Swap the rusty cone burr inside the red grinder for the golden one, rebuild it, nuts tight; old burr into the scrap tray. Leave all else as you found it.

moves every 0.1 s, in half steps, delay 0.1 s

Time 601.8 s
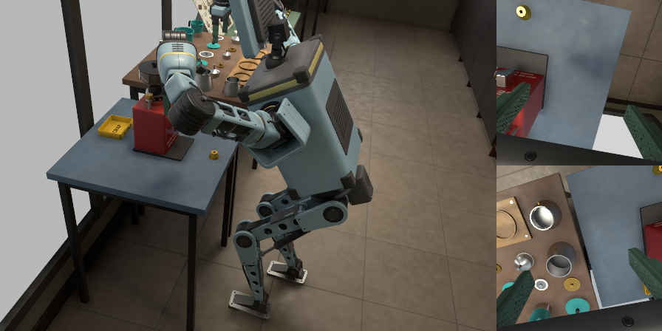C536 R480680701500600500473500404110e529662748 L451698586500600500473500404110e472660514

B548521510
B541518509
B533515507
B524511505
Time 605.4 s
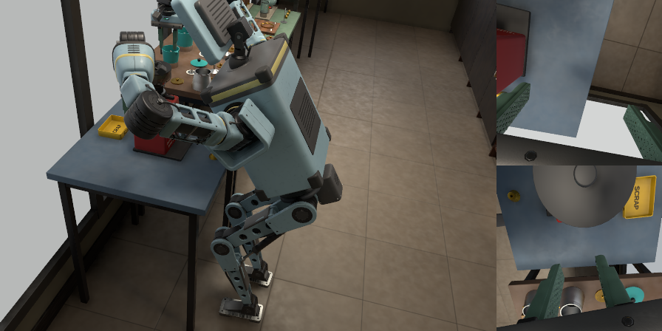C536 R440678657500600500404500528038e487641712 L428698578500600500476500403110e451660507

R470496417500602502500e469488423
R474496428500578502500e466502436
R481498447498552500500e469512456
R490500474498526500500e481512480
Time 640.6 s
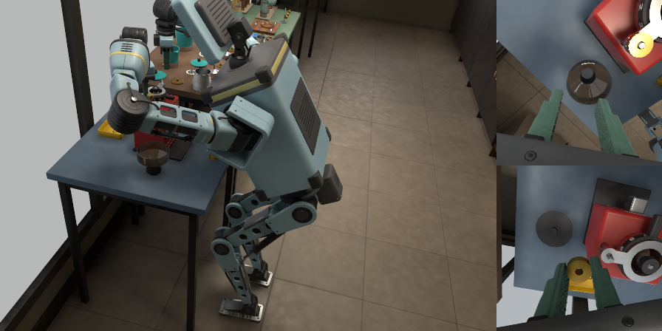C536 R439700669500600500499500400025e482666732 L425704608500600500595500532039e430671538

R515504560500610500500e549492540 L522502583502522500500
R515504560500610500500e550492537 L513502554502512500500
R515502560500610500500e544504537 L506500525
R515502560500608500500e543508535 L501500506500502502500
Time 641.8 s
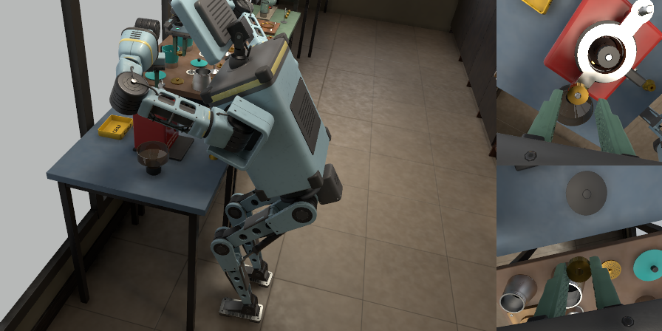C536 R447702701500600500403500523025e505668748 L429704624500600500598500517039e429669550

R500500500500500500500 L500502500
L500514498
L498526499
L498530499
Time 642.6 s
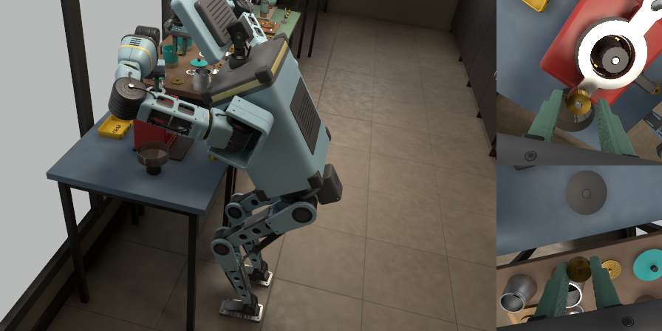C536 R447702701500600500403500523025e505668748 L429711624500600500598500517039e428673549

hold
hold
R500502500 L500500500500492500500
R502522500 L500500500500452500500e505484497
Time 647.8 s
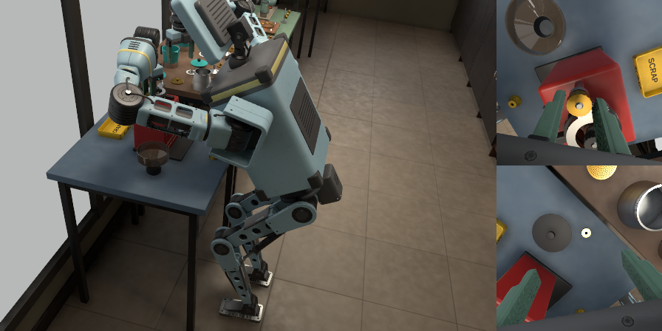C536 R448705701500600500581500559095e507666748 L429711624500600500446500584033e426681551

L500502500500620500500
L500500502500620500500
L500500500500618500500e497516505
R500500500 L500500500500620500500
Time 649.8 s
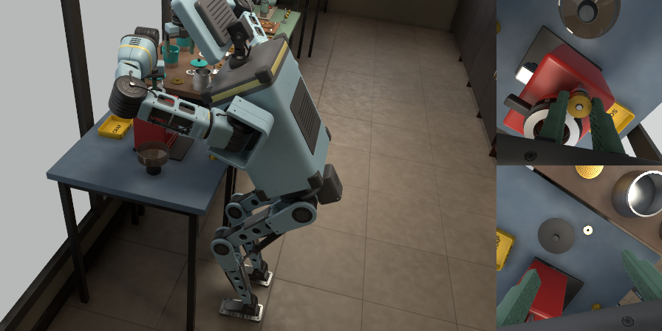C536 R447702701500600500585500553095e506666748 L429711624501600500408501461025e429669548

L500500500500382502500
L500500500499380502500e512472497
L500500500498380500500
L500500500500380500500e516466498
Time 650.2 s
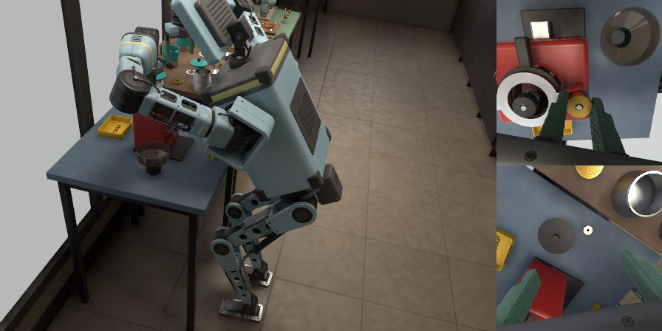C536 R447702701500600500585500553095e506666748 L429711624500600500473500404025e431664547

L500500500500380500500
L500500500499382502500
L500500498499382502500e517468502
L500500498500380500500
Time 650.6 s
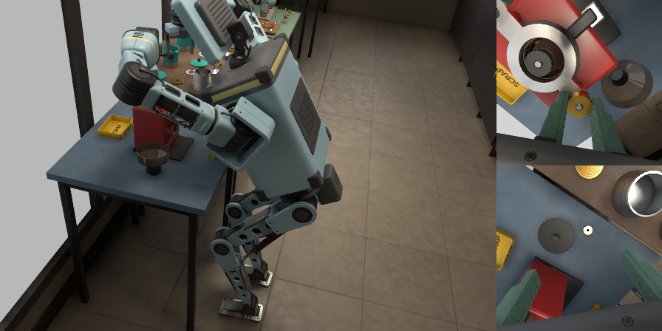C536 R447702701500600500585500553095e506666748 L429711624500600500558500418025e435657547

L500500498500388500500e521466501
L500500498500430502500
hold
L500500498500496500500
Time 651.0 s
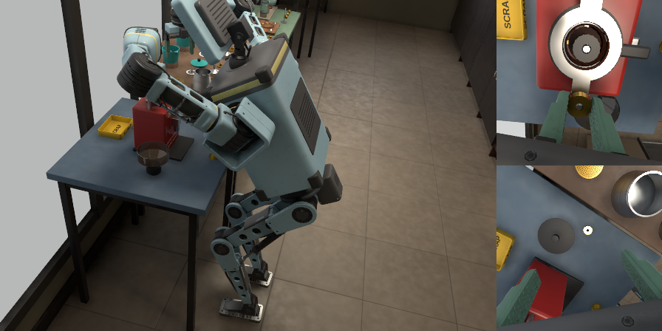C536 R447702701500600500585500553095e506666748 L429711624500600500595500470025e438652547

hold
L500500498500508500510
L500500498500550500508
L500500500500596500500e473546498
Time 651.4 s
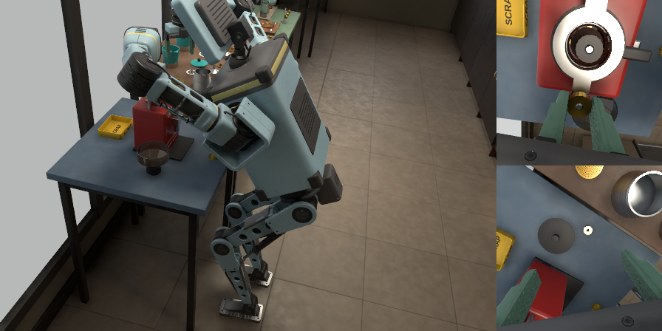C536 R447702701500600500585500553095e506666748 L429711624500600500593500464034e437654547

L500500502500616500500
L498500500500618500500
L500498500500620500500
L500500500498618500500e487528505
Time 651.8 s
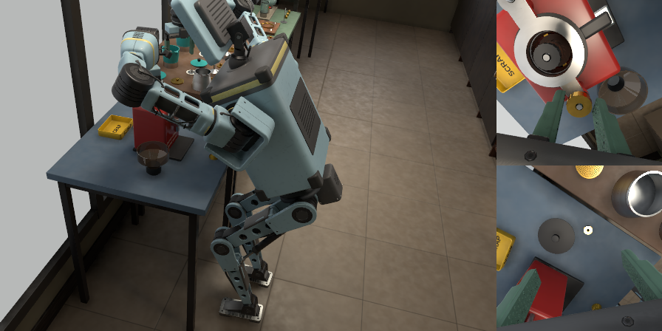C536 R447702701500600500585500553095e506666748 L429711624500600501534501406033e432664547

L500500500498612500500e495512503
L500500500500608498500
L500500500500610498500e491520504
L500502500500614498500
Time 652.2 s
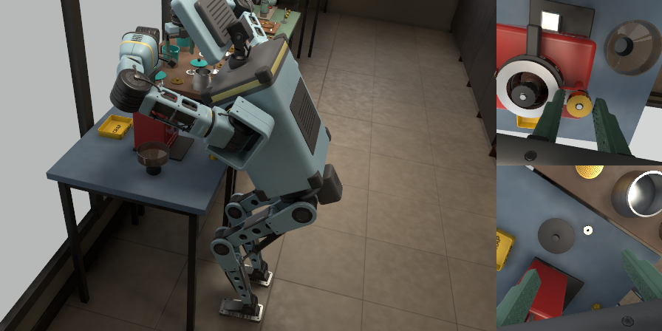C536 R447702701500600500585500553095e506666748 L429711624500600500452500412033e430668548

L500500500500616500500e491522506
L500500502500618500500
L500500502500620500500
L500500500500620500500e493520506
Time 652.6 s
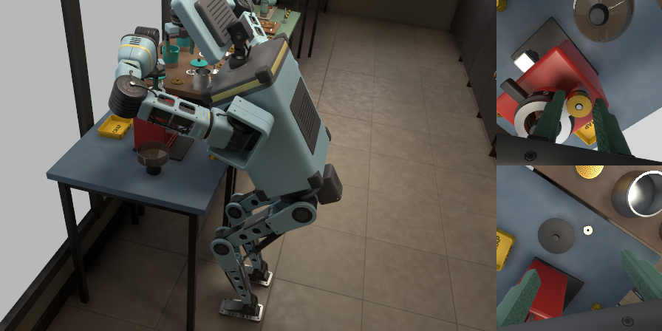C536 R447702701500600500585500553095e506666748 L429711624500600500402500481033e428674549

L500500500500620500500
L502500500498618500500
L500502500498618500500e494520510
L500500500500620500500
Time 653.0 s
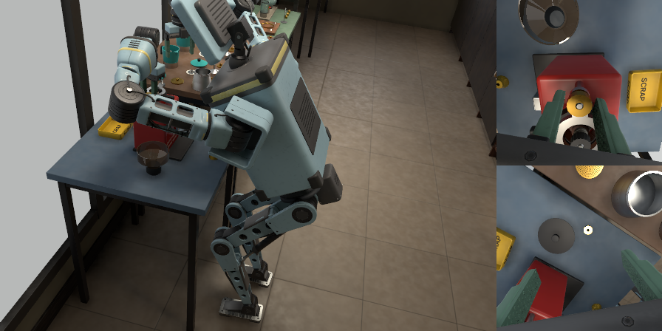C536 R447702701500600500585500553095e506666748 L429711624500600500424500565033e426678550

L500500500500620498500e496518507
L500500500500620498500
L500500500500618500500
L500500500500618500500e497514505
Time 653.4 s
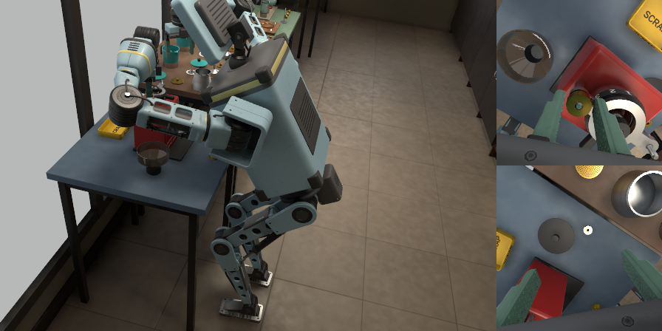C536 R447702701500600500585500553095e506666748 L429711624500600500503500600033e425683552

L500500500500620500500
L500500502500616500467
L500502502500548500500e501494498
L500500500500452500500
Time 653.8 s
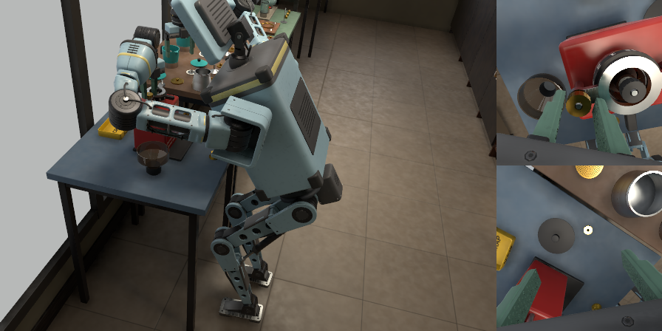C536 R447702701500600500585500553095e506666748 L429711623500600500575500566026e425684553

L500500502500396500500
L500500502500382500500e504480493
L500500502500380502500
L500500502500378502500e506474492
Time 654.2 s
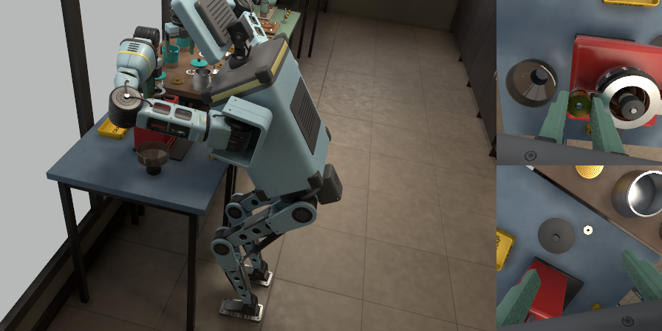C536 R447702701500600500585500553095e506667748 L429711624500600500512500599025e426680551

L500500500500378500500
L500500500500380500500
L500500500500382502500e506478492
L500500500500380502500
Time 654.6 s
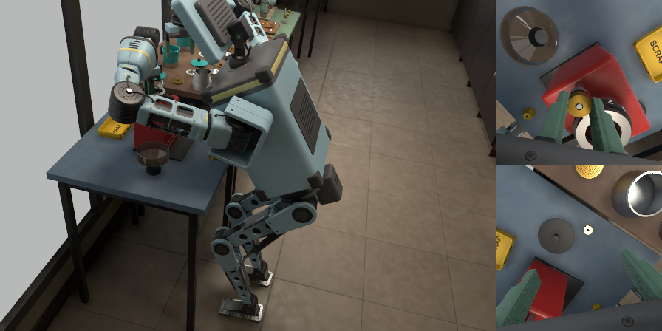C536 R447702701500600500585500553095e506666748 L429711624500600500430500571025e427675550

L500500500500380500500e509474494
L500500500500380500500
L500500500500380502500e511472493
L500500500500382502500
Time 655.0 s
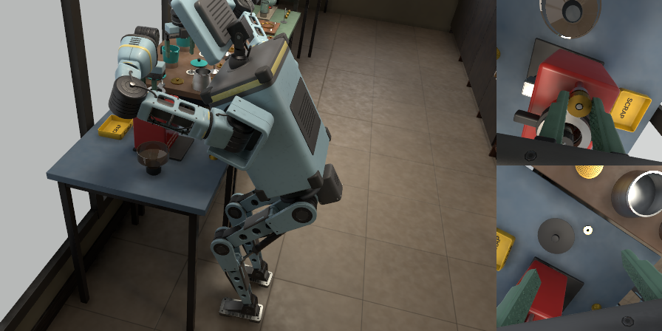C536 R447702701500600500585500553095e506666748 L429711624501600500401501489025e429670548

L500500500500382502500e511472495
L500500500500380502500
L500500500500380502500e514470497
L500500500500380502500
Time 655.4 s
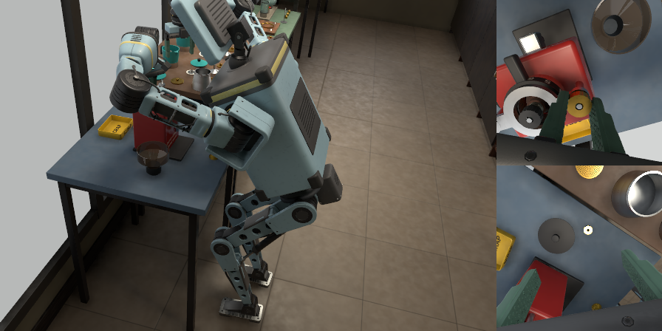C536 R447702701500600500585500553095e506666748 L429711624500600500446501416025e432664547

L500500500500380500500
L500500500500380500500e516468500
L500500500500380500500
L500500500500380502500
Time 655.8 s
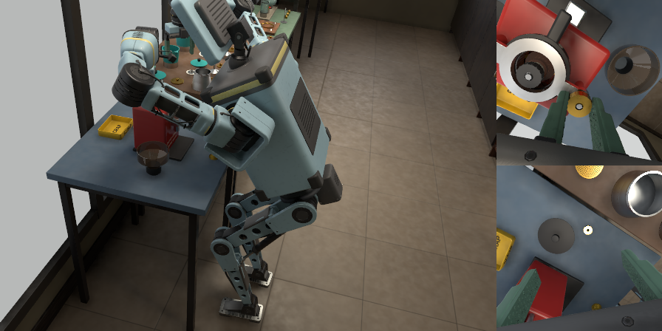C536 R447702701500600500585500553095e506666748 L429710624500600501532500405025e435657547

L500500498499380502500e519466504
L500500498500382500500
L500500498500416500500e517474502
hold
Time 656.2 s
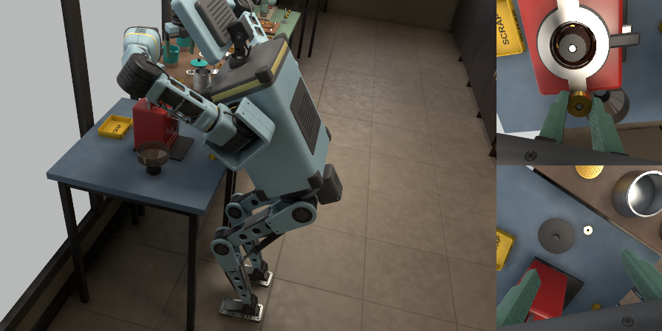C536 R447702701500600500585500553095e506666748 L429710624500600501593500463025e439651547

L500500498498494500500
hold
L500500498500500500510
L500500500500536500508e483526496
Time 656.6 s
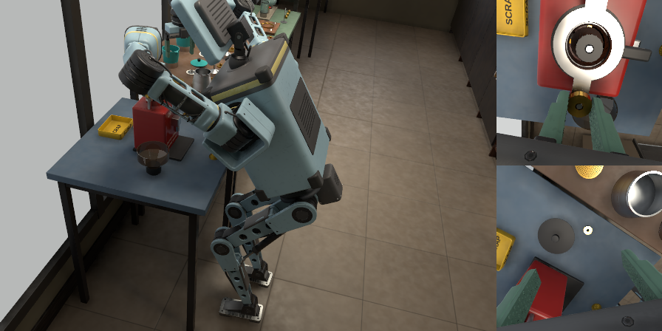C536 R447702701500600500585500553095e506666748 L429710624500600500595500470027e439651548

L500500500500584500500
L498502500500612500500
L500500502500618500500
L500500502500620498500
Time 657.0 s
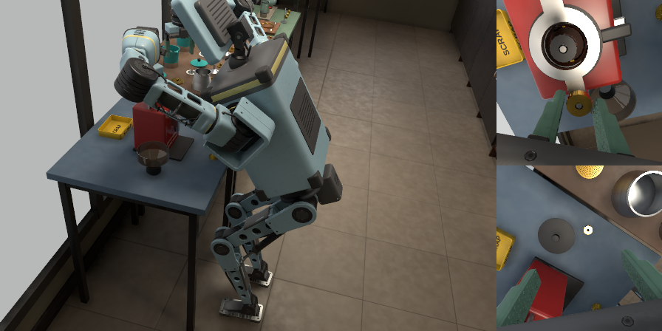C536 R447702701500600500585500553095e506666748 L429711624500600501559501419033e434660547

L500500500498618499500e486528503
L500500500500614500500
L500498500500608500500e494512501
L500500500500608500500
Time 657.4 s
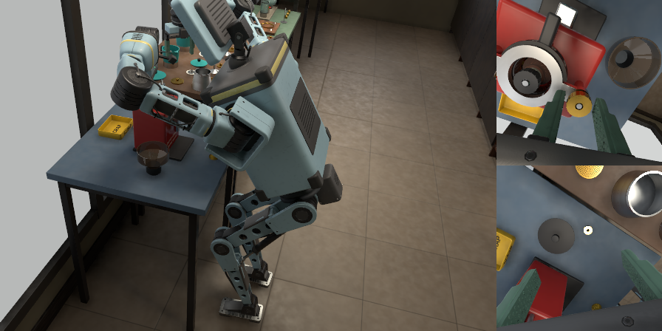C536 R447702701500600500585500553095e506666748 L429710624500600501477501403033e431665547

L500500500500614500500e492518502
L500502500498618499500
L500500500498618500500
L500500502500618500500e491524504
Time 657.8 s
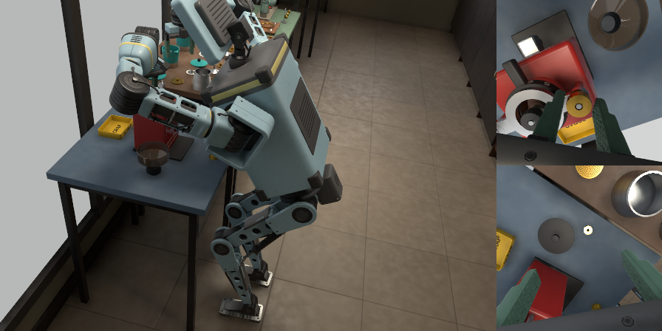C536 R447702701500600500585500553095e506666748 L429710624500600500411500454033e429670548

L500500500500620498500
L500500500500620498500e493520506
L500502502500620500500
L502500500500620500500
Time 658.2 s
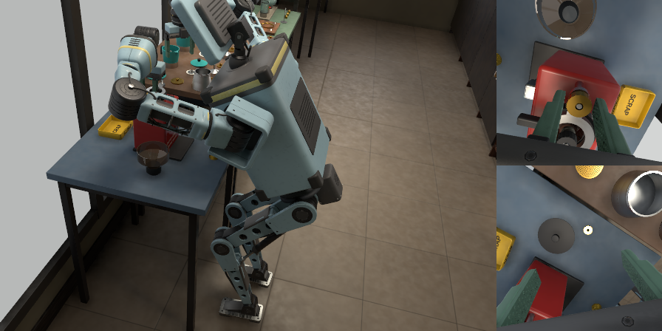C536 R447702701500600500585500553095e506666748 L429710624500600500408500540033e427675549

L502500500500620500500e494522508
L500500500500618500500
L500500502500618500500e496514509
L500500500500620500500
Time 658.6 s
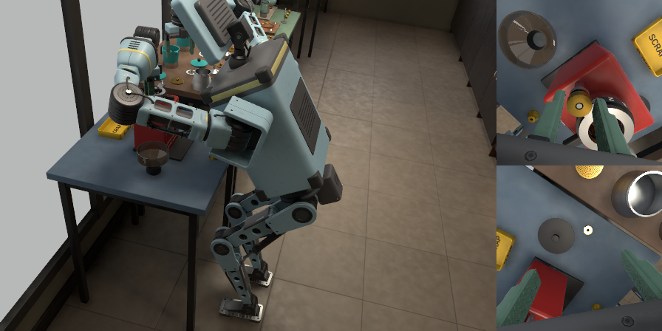C536 R447702701500600500585500553095e506666748 L429710624500600500474500597033e426680551

L500500500500620500500
L500502500498620500500e496518509
L500500500500618500500
L500500500500574500467e500498502
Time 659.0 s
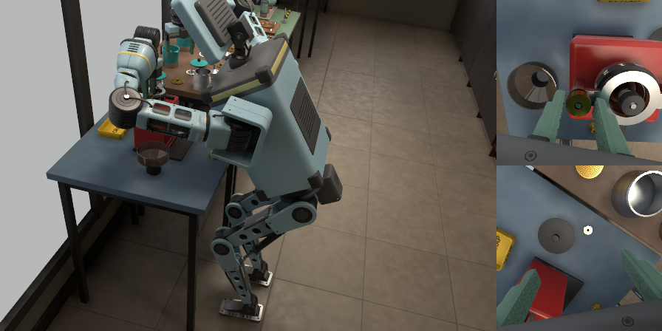C536 R447702701500600500585500553095e506666748 L429710624500600500559500580033e425684552

L500500500500482500500
L500498500500408500500e505476495
L500498502500382500500
L500498502500380500500e506474492
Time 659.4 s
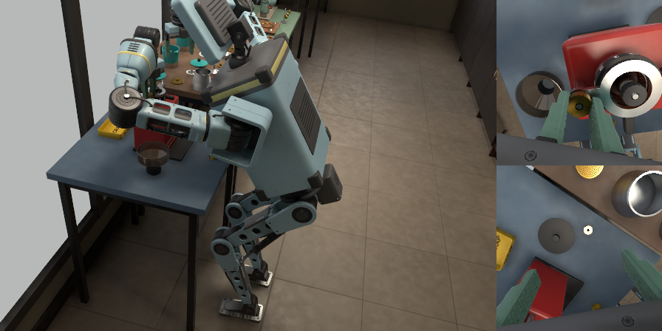C536 R447702701500600500585500553095e506666748 L429711624500600500540500592024e426680551

L500498500500380500500
L500498500500380502500
L500498500500382502500e506478492
L500498500500382502500
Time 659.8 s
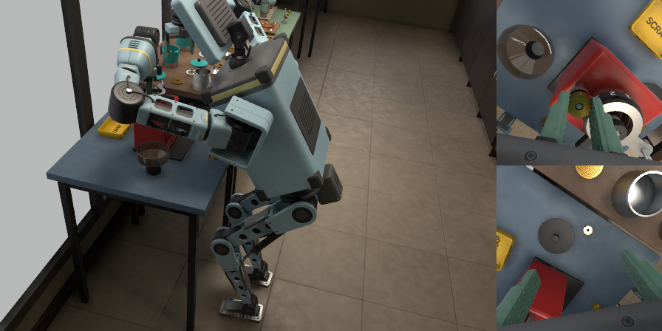C536 R447702701500600500585500553095e506666748 L429710624500600500453500588024e427675550

R500500500 L500498500500380502500e509474494
L500498500500380502500
L500498500500380502500e509474496
L500498500500380502500
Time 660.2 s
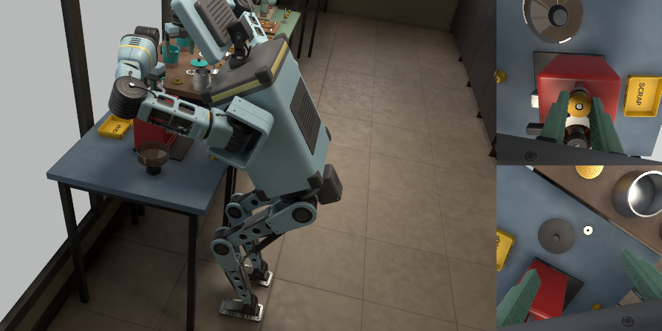C536 R447702701500600500585500553095e506666748 L429710624501600500402501518024e429670549

L500500500500382502500e512470497
L500500500500382502500
L500500500500382502500e514470497
L500500500500380502500
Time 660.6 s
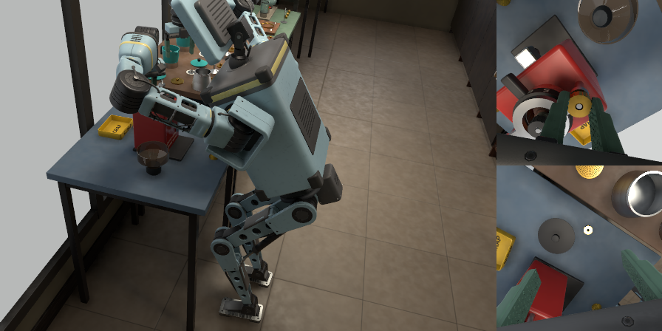C536 R447702701500600500585500553095e506666748 L429710624500600500424501435024e431664547

L500500500498380500500e514470499
L500500500500380500500
L500500500500380502500e518466500
L500500500499380502500
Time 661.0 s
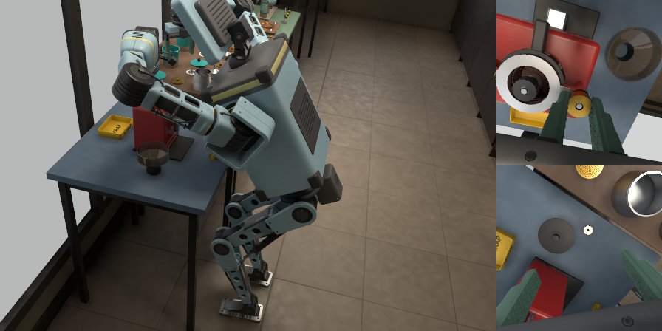C536 R447702701500600500585500553095e506666748 L429710624500600501504500400024e435658547

L500500498500380502500
L500498498500380502500e521466501
L500498498500382500500
L500498498500404500500e520470506
